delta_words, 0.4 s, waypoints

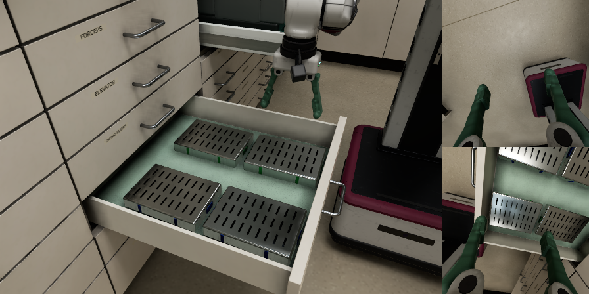R 146 373 638, 0 100 0, -91 0 41, 100. L 621 373 360, 0 100 0, -91 0 41, 100. Camera 556, -1 60 80, 100 2 0

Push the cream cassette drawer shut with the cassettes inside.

R right 4 up 1 near 6 tipnear 1 cw 4 close 40
